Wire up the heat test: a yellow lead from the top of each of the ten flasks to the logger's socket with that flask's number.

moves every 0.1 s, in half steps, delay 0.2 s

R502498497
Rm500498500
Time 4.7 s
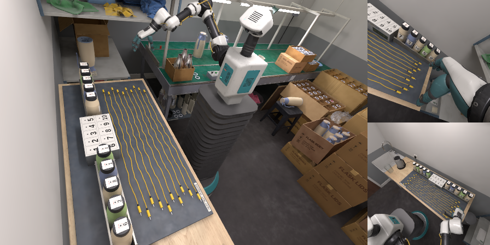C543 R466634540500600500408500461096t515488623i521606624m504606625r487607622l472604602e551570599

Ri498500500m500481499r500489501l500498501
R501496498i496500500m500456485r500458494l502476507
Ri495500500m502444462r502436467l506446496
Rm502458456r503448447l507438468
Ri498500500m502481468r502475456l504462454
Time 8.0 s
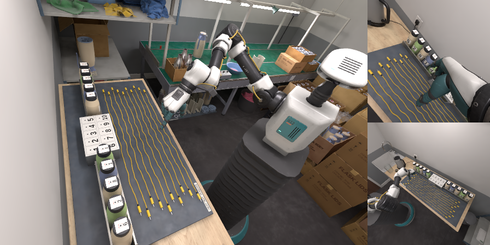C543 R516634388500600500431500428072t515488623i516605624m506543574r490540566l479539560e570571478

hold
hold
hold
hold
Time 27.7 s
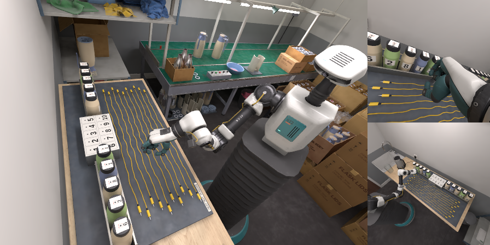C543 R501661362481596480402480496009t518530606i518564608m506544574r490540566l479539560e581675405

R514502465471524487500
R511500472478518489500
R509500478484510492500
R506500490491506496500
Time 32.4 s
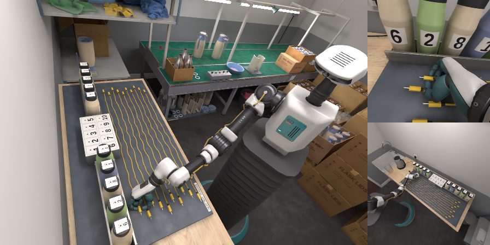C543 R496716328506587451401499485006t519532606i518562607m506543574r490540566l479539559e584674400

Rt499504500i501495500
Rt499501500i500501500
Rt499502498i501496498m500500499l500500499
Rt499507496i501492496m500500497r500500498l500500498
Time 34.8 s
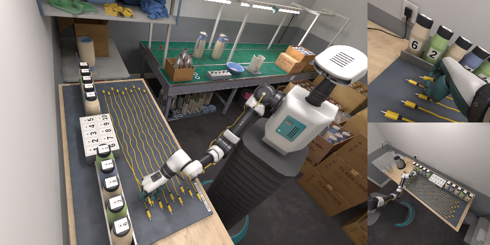C543 R503700333488595471413476458000t518535606i519557607m506545563r490543556l478542551e592681403

R497464525525468540500
R495464524525468540500
R492466525526468538500
R491466524526470538500
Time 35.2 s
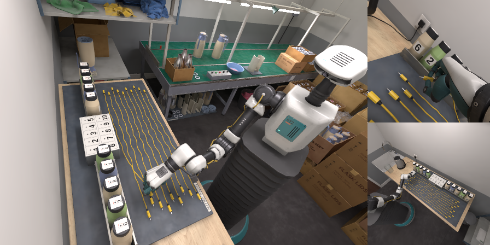C543 R502693338469593482431464437001t518535606i519557607m506545563r490543556l478542551e594684406

R489466523523470539500
R488468525525468540500
R488470525525468540500
R486470525525468540500
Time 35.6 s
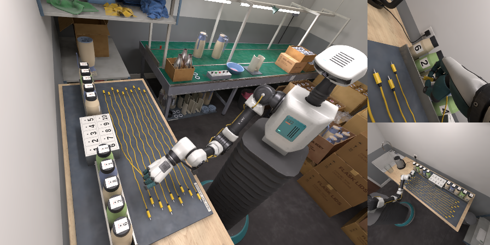C543 R498686344444582489461462416001t518535606i519557607m506545563r490543556l478542551e593685411

R484470524526468538500
R484470526526468538500
R486470525525468540500
R486472525523470539500
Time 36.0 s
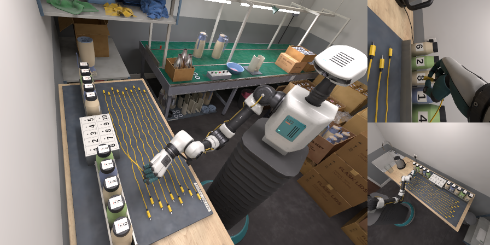C543 R494680349426566488492473404001t518535606i519557607m506545562r490543556l478542551e589685419

R487474523523472535500
R488476519520474531500
R492480516516480525500
R493484512511486517500
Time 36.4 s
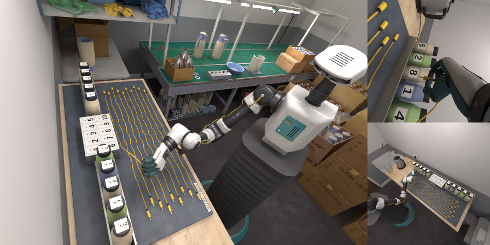C543 R490674353414547480518491402001t518535606i519557607m506545562r490543556l478542551e584684429

R497488507505492508500
hold
hold
hold
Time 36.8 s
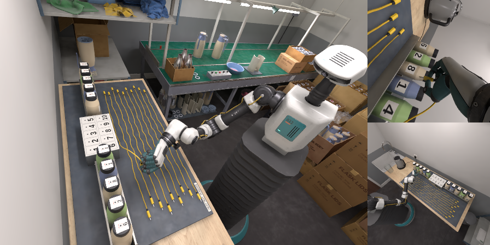C543 R488671355411539475527500404001t518535606i519557607m506545562r490543556l478542551e580682434

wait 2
B500498500
B500492500
B499484499
B498477498
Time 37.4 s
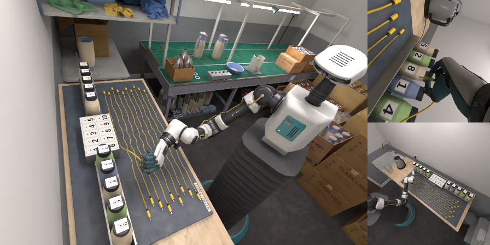C543 R488671355411539475527500404001t518535606i519557607m506545562r490543556l478542551e580682435

R497498507 B498471498
B498465498
R502496501502500501500 B498461498
B497456498
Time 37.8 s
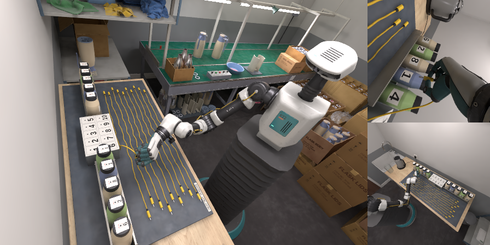C543 R480671365411539476526500404001t518535606i519557607m506545562r490543556l478542551e574682442

B497454497
B497452497
B497452497
B497452497
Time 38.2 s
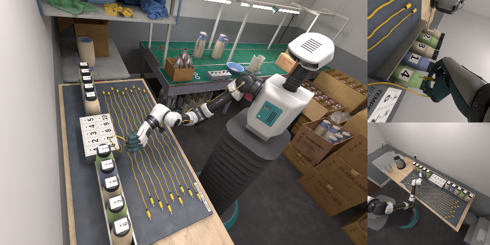C543 R469671378411539477526501403001t518535606i519557607m506545562r490543556l478542551e561682456

B497455497
B497457498
B498461498
B498466498
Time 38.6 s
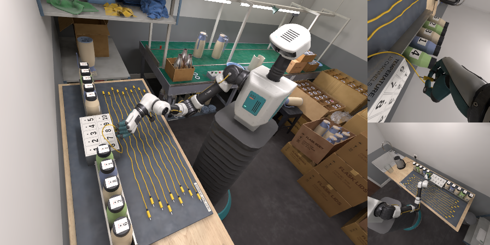C543 R453671398411539477525500403001t518535606i519557607m506545562r490543556l478542551e548682472

B498473498
B499479499
B500485499
B500492500
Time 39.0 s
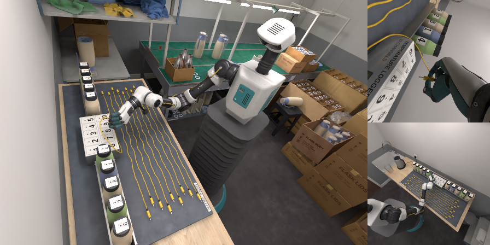C543 R443671409411539478524500403001t518535606i519557607m506545562r490543556l478542551e538682484

hold
hold
hold
hold
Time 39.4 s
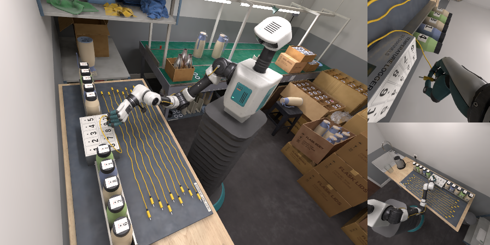C543 R441671411411539478524500403001t518535606i519557607m506545562r490543556l478542551e535682487

hold
hold
hold
hold
